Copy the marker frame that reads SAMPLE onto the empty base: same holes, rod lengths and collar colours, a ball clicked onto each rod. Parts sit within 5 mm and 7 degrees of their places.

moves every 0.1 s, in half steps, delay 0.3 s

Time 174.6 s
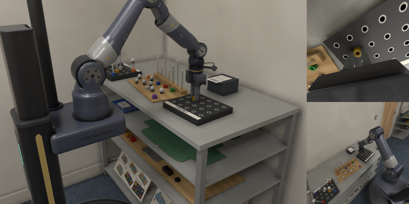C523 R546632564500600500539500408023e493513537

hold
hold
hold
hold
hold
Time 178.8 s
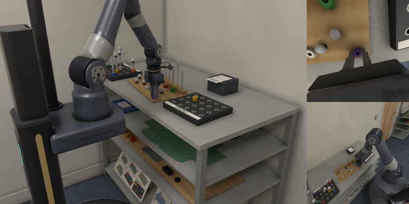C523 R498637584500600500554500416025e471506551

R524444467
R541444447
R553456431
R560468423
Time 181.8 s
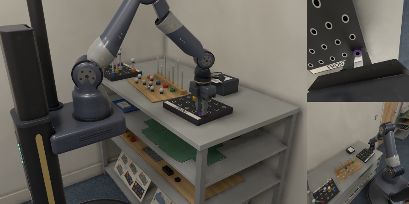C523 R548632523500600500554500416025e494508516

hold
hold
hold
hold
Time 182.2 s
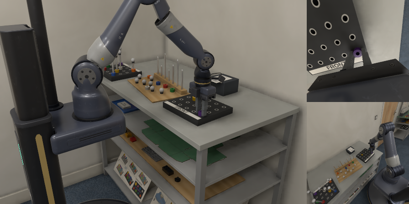C523 R548632523500600500554500416025e494508516

hold
R499474502
R497448510
R488436541502502496500
R476440573504504493500
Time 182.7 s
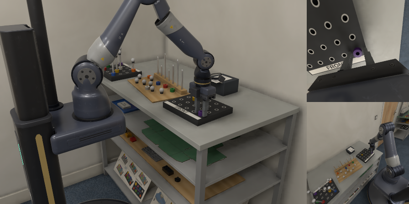C523 R548632523500600500554500416035e494509516

R470460595505506491500
R468480603507506490500
R468494607507506490500
R468498607505506489500
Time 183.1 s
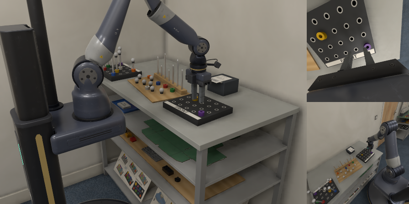C523 R544619534504600501552499415035e484502519

R468502607505506489500
R467504609507508490500
R466504606507506490500
R468504607507506490500
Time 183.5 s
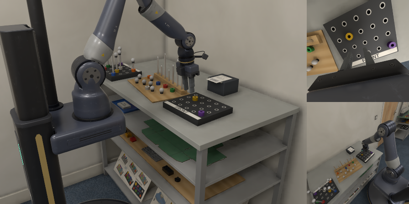C523 R537618557512599505548498412035e477500527

R468504607507506490500
R468508607507506490500
R466516606505506489500
R470522597505506489500
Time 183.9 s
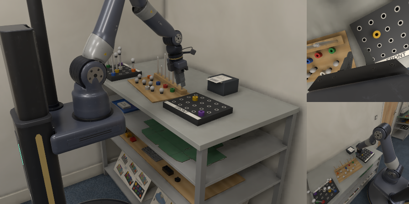C523 R530619581520598508543499410035e473501537

R479532572505504494500
R487536543505502496500
R494524517
hold
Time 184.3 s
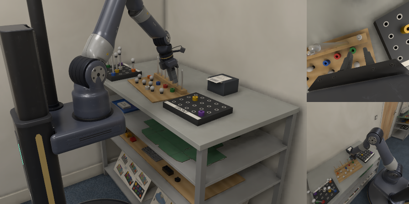C523 R523623603527596510539499408035e471505550

hold
hold
hold
hold
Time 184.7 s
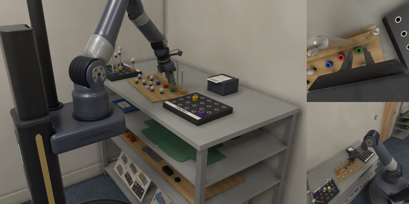C523 R522627607529595512539500408035e472509555

hold
hold
R501498498
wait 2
R499498497
R499508497
R499526497
R499538497
R499540497
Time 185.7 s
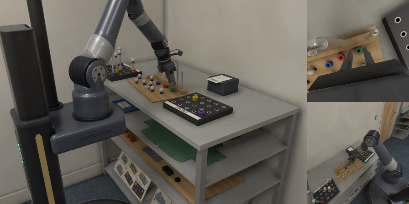C523 R522627607529595512539500408035e472508555

R499528497
R498512499
hold
hold
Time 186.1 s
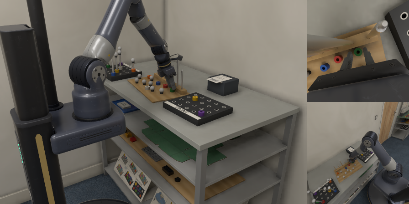C523 R522634607529595512539500408035e474512558

R499498497500500500480
hold
hold
hold
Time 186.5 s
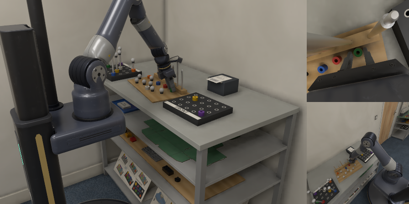C523 R522636607529595512539500408035e475513559

R501500498
hold
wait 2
R499474493
R500452482
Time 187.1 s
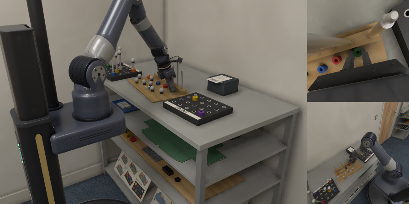C523 R522636607529595512539500408025e475513559

R501448451500496500500
R505460420500490500500
R522472404500488500500
R541482402500488500500
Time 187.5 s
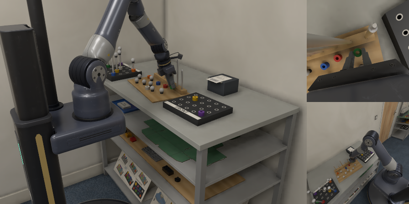C523 R522630604529595512539500408025e473510556

R554488408500488500500
R562488410500488500500
R564488414500488500500
R567488413498486499500
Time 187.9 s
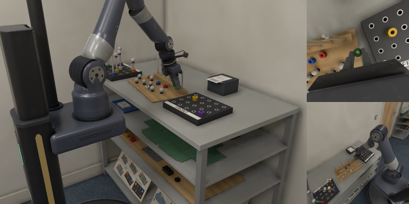C523 R528625584527595515547500412025e473502542

R568488416498486499500
R568488416500488500500
R568488416500488500500
R566492415498486499500
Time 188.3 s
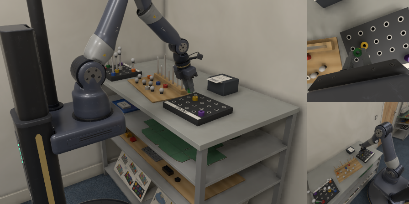C523 R543622565526595517555500417025e478502532

R566500415498486499500
R563508420500488500500
R546522441500492500500
R528530463498496499500
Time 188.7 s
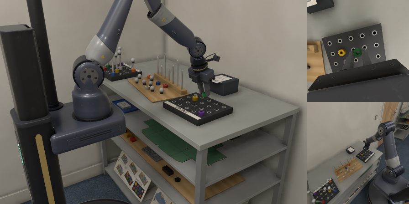C523 R558620547524595520563500423025e485503522

R513522484
hold
R498498499
R498498499
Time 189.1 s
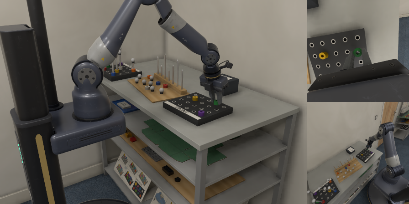C523 R567625536522595521567500426025e494509516

hold
hold
R497500501
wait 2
R497498501
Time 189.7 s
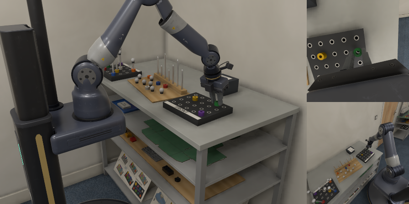C523 R567626536523595520567500426025e495509516

hold
hold
R498510499
R498522499
R498526499
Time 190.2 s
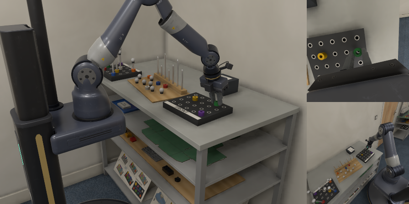C523 R567626536523595520567500426025e495509517

R500522500
R498512499
hold
hold
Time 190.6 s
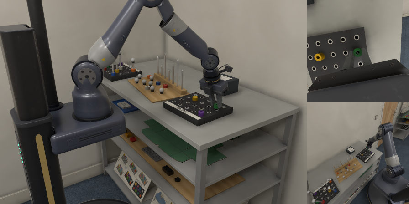C523 R567629536523595520567500426025e497511517

hold
R500500500500498500510
hold
hold
hold
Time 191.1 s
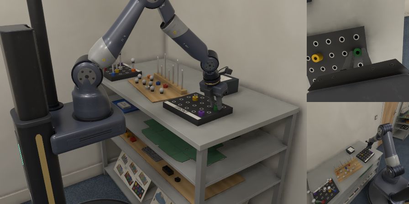C523 R567631536523595520567500426025e498512517

hold
hold
R497478501
R492456507501502498500
R471452530501504498500
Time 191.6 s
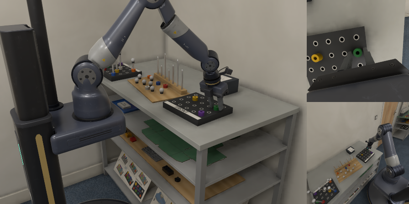C523 R567631536522595521568500427035e498512517

R449460555500508500500
R438472569500510500500
R432484575500510500500
R431492577500510500500
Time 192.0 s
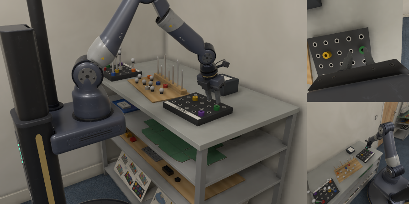C523 R563623541524595520566500425035e492508518

R433496578502510501500
R435498579502510501500
R436498582500510500500
R440500582500508500500
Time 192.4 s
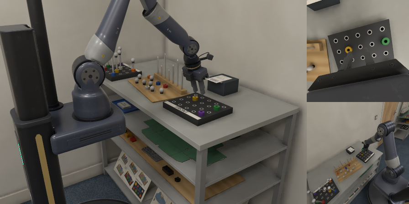C523 R548620557525595518560499420035e482502525

R445498586502510501500
R448498588502510501500
R452498590500510500500
R455500592500510500500
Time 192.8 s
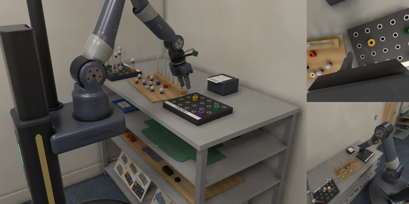C523 R535620575526595516554499416035e475500533

R458500591502510501500
R460500592502510501500
R461504593502510501500
R462512591502510501500
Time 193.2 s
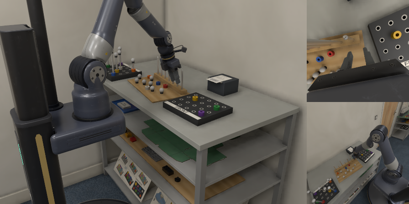C523 R525620595528595514548499412035e470502543

R464520587500508500500
R474528563500506500500
R484532535502504501500
R494520512
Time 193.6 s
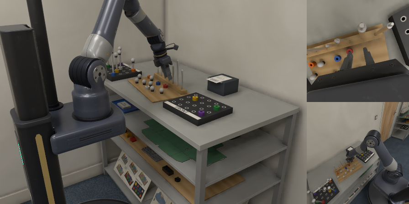C523 R516622616528595512541500409035e467507555

hold
R501498498
hold
hold
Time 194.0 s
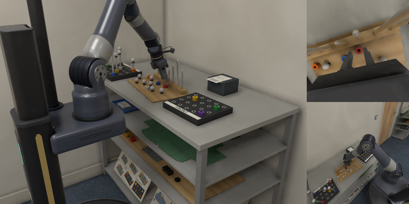C523 R513628623528595511538500408035e467512563

hold
R500498496
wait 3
R500516496
R500534496
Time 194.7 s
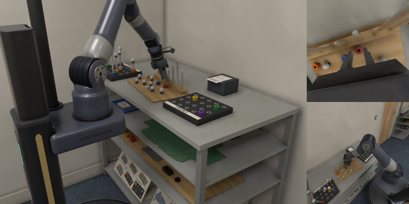C523 R513628623528595512539500408035e467512563

R500540496
R501534498
R499520497
hold
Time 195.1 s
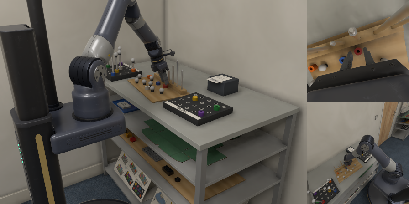C523 R513632623528595512539500408035e468514565

R499498497
R501498498500500500480
hold
hold
R499498497
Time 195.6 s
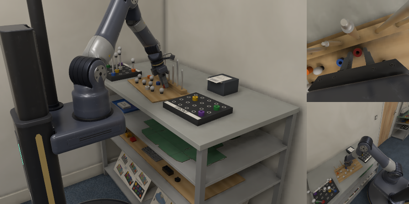C523 R513636623528595512539500408035e470517567

hold
hold
R498476495
R501456485
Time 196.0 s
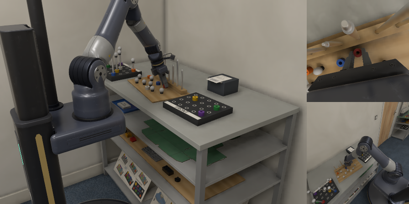C523 R514636623528595512539500408025e470517567

R505452455500498500500
R512462428500496500500
R529476414500496500500
R544488410500496500500
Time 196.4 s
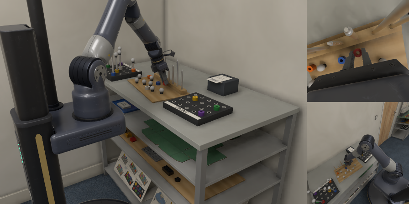C523 R514630620528595512539500408025e469514564

R557492415500494500500
R564492418500494500500
R567494422498494499500
R571494424498494499500
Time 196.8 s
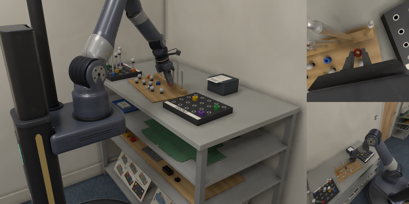C523 R521626602528595513542500409025e470506553

R571494424500496500500
R572492425500496500500
R571492426500494500500
R571494426500494500500
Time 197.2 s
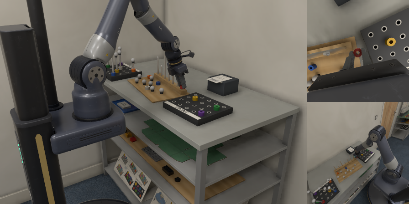C523 R536625586527595514546500411025e477505543

R571494428499494497500
R571494426498494499500
R571496426500496500500
R568500429500496500500
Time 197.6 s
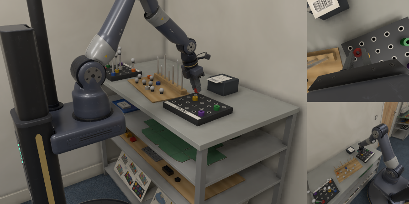C523 R552624570526595516550500413025e484506535

R551510445501496498500
R533516465
R515512483
R503504495498500499500
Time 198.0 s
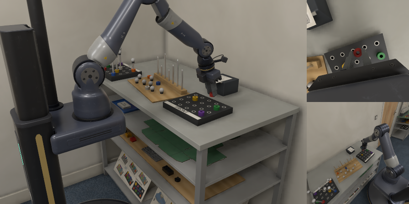C523 R567623555526595517553500415025e492509527

R498498499
hold
hold
hold
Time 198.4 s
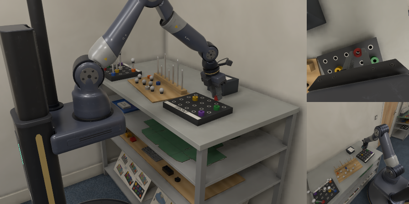C523 R570626552526595516554500416025e496512525

hold
R497498501
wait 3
R498510499
R498522499
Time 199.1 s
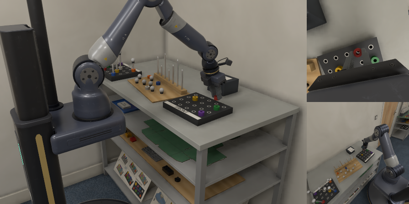C523 R570626552526595516554500416025e495511526

R498526499
R498522499
R498512499
hold
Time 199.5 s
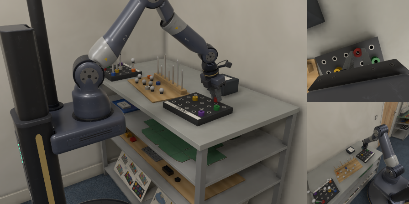C523 R570629552526595516554500416025e497513526

hold
R498500499500500500510
hold
hold
hold
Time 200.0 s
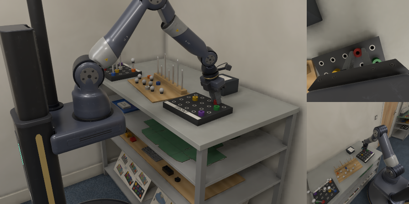C523 R570631552526595516554500416025e498514526

hold
hold
R497476501
R490456506500496500500
R464452526496490503500
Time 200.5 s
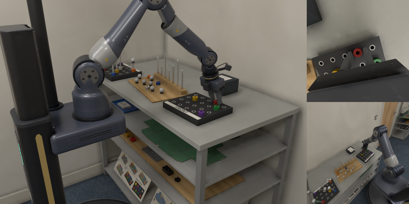C523 R570631552526595516554500416035e498514526

R440460548494482504500
R424472560493476505500
R419486562493476505500
R418494564493476505500
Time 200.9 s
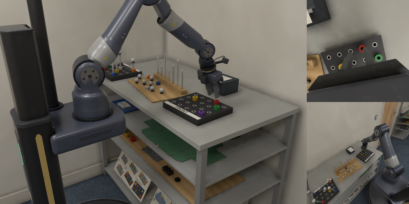C523 R565623556524596516558499419035e493510527

R417498565493476505500
R417500565493474505500
R417500565493474505500
R421498563493476505500
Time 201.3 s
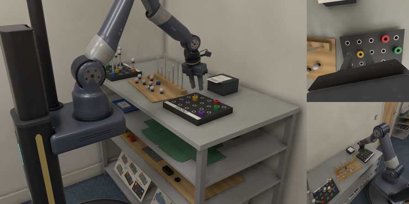C523 R547621570518597514572497431035e484505532

R418498564492476507500
R418498564492474507500
R418500564493474505500
R418500564493476505500
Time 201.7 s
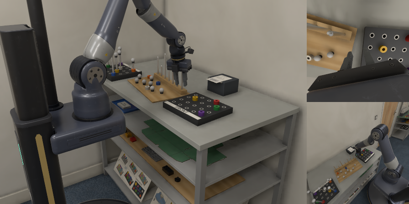C523 R530621584512599511584496445035e477503539

R419500562495476506500
R421500563495474506500
R421504563493474505500
R419512562493476505500
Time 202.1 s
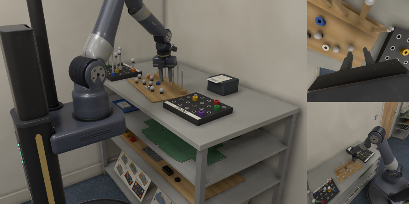C523 R512621599507600506593496463035e470503547

R426520556493478505500
R446530540495484504500
R468534522498490504500
R486520509
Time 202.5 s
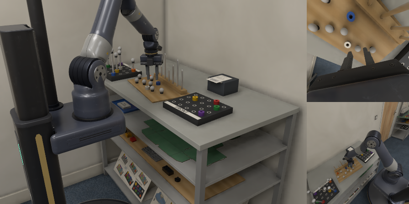C523 R494623613502600502598498481035e464506556

hold
R501498498
hold
hold
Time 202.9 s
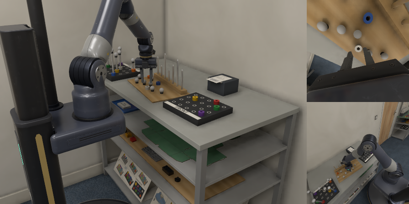C523 R488628617500600500599500487035e462510563

hold
hold
R502498496
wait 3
R500516496
R501534494
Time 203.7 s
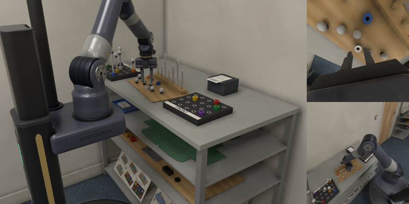C523 R488628617500600500599500487035e463510563

R500540496
R501536498
R501520498
hold
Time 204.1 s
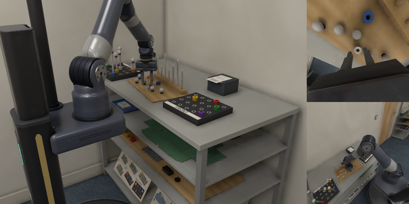C523 R489633617500600500599500487035e464512564

R499498497
R499498497500500500480
hold
hold
hold
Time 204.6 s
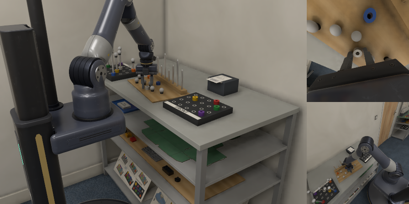C523 R489637617500600500599500487035e465514567

hold
hold
R502476496
R505450494500502500500
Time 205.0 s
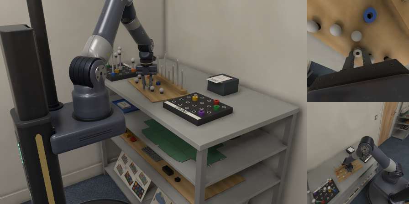C523 R489637617500600500599500487025e465514567

R516430477500508500500
R531426457500514500500
R545438438500520500500
R556456425500526500500
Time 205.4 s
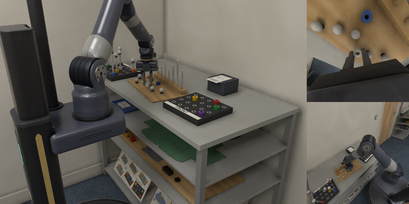C523 R490630616500600500599500486025e464512564

R561476421500528500500
R564488418500530500500
R564498418498530499500
R565500417498530499500
